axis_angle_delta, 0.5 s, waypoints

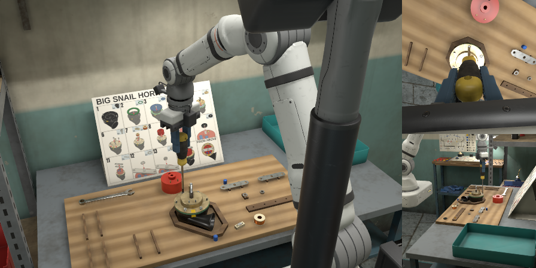R 560 135 1098, 1 1 -100, 49 -87 0, 31. Base. Camera -400 420 1704, 82 -29 -50, -34 -94 -1

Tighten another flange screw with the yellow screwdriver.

position: 0.0 0.1 0.6; rotation: 0.00 0.00 1.00 55.4; gripper: 2.2
